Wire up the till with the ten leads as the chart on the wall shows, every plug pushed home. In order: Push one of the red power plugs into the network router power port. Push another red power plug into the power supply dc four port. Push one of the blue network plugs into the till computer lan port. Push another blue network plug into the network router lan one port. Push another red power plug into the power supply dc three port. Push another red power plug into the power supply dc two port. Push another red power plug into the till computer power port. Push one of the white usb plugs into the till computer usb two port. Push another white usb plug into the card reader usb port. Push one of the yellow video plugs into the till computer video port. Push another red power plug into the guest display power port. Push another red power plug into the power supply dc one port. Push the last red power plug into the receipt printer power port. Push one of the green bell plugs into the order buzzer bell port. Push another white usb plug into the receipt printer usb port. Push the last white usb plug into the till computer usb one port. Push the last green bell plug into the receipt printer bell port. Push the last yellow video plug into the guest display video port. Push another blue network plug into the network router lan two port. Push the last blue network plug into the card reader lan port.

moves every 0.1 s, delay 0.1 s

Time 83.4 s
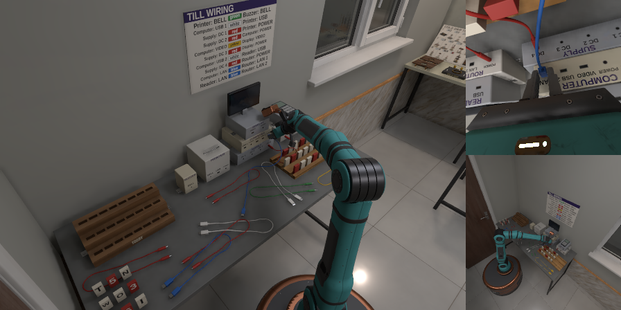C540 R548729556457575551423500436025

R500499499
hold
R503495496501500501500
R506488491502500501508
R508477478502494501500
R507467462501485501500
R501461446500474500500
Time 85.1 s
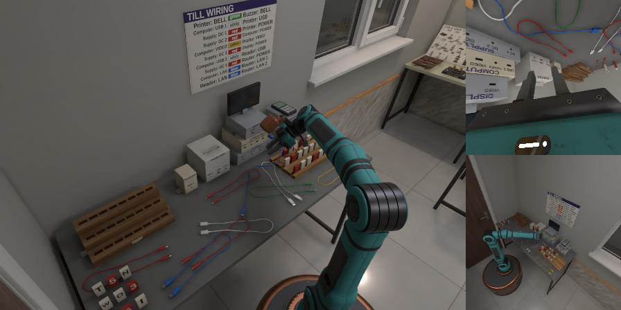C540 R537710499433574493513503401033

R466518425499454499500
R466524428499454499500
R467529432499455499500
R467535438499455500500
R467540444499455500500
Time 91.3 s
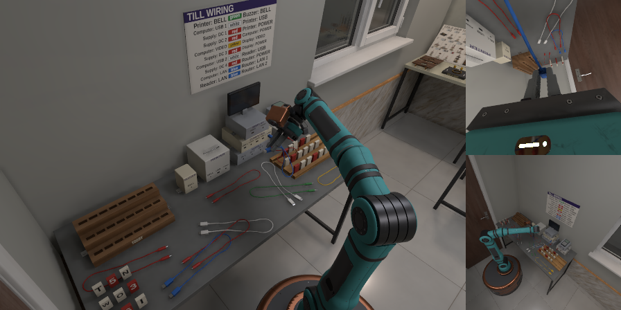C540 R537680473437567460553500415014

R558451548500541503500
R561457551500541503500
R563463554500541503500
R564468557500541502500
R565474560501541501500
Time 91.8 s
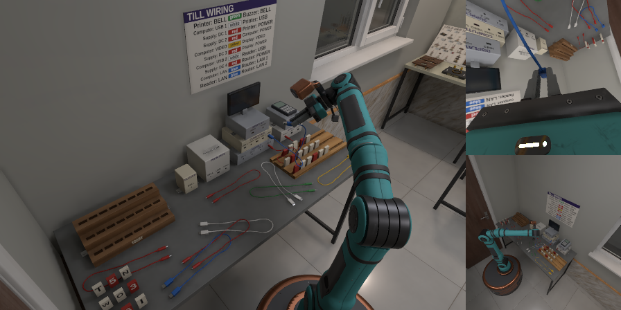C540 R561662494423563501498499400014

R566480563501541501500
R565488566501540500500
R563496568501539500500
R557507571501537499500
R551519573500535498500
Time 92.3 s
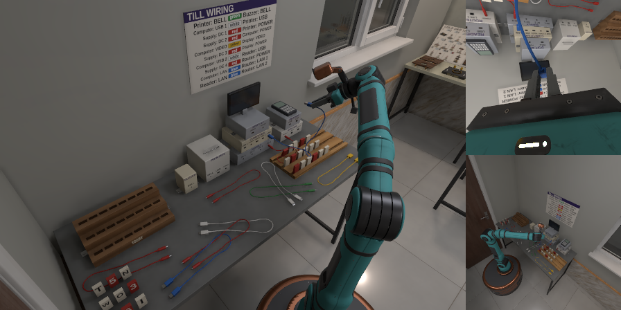C540 R582658516431563535454499411014

R542532573500531497500
R533544571499527496500
R523556566498520496500
R514564561497513496500
R507571555497506496500
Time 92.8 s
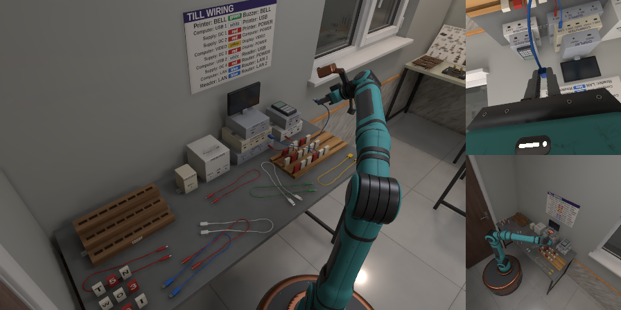C540 R597674545451567556425499434014

R502576549497503496500
R500581544497501497500
R498582539497501497500
R496583536497500497500
R495583534497500497500
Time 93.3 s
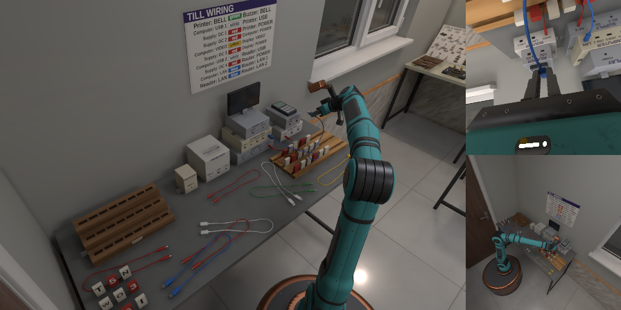C540 R597704563455571554423500436014

R493582534497500497500
R490579534
R486571534498500498500
R483560533
R483544528
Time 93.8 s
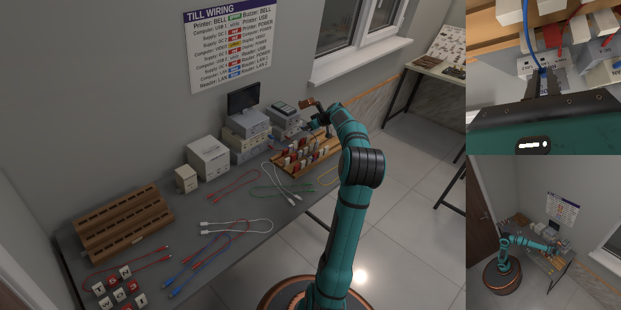C540 R593733576457574551423500436014

R484528523
R489514514
hold
hold
hold
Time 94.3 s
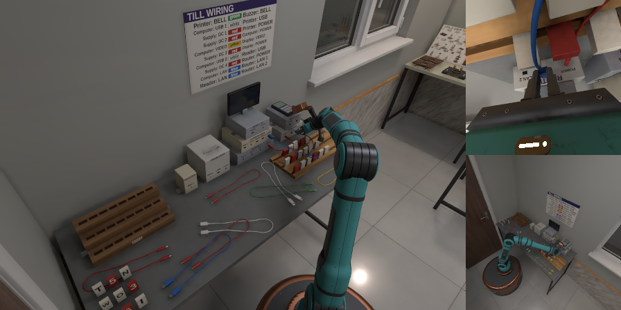C540 R589741582457574551423500436014

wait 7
R499498499
hold
hold
R499500499
R498502499
R498505500
R498506500
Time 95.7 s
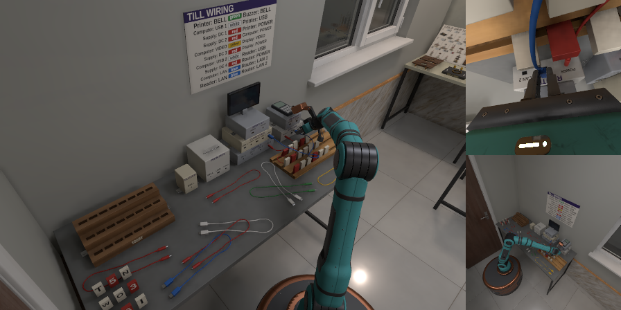C540 R589741582457574551423500436014

R499506500
R499506500
R499506500
R498506500
R498506500
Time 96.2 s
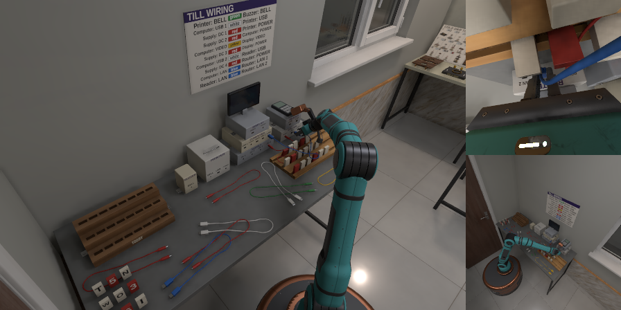C540 R588744583457574551423500436014

R498506500501500500500
R498506500
R498504502
R497501503
R496499504
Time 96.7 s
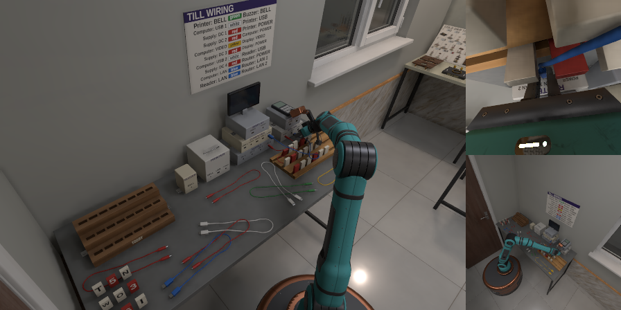C540 R588747583457574552423500436014

R495498504
R495498504
R495498504
R494498505
R494499505
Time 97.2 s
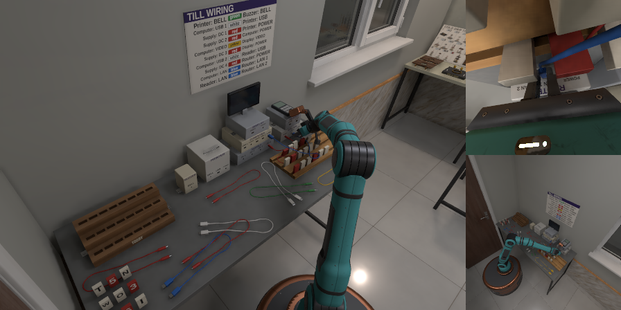C540 R587747585457574551423500436014

R494499505
R493499506
R493499507
R492499508
R493499507
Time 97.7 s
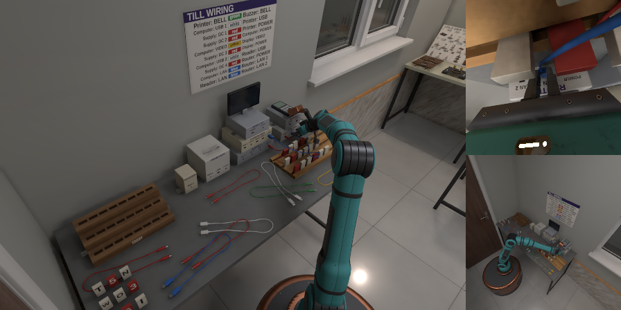C540 R585747587457575551423500436014

R492499508
R492499508
R499499499501500500500
hold
hold
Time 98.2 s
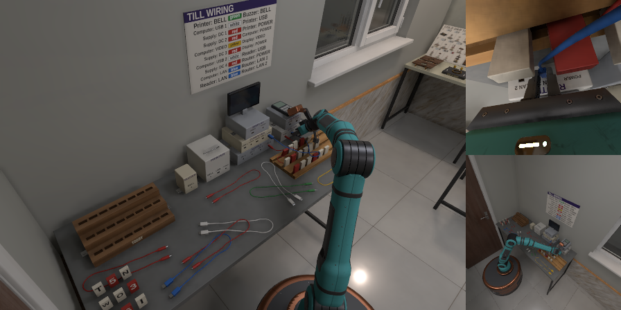C540 R585747587457575551423500436014

hold
hold
hold
R500498499500500500500
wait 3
R500498498500500500511
hold
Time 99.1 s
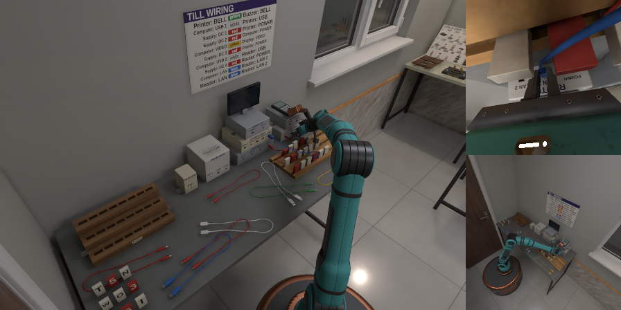C540 R585747587458575551423500436022

hold
hold
R500497498
R504490493501500501500
R506481483501497501505
R501469467501489501500
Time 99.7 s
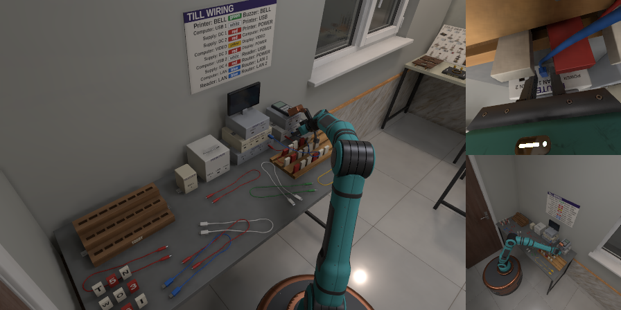C540 R586746586457574551423500436025

R491461453501480501500
R475459440501470502500
R461462433501464502500
R450467430501460503500
R443471429501459503500
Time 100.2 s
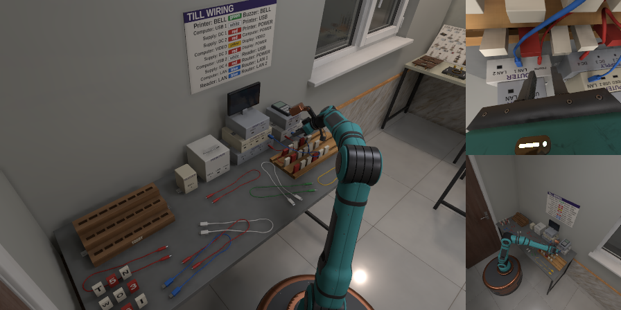C540 R580733567443573538446500416030

R439476428501460503500
R438479428500461503500
R437482428500463503500
R436485429500464503500
R435488429499465503500
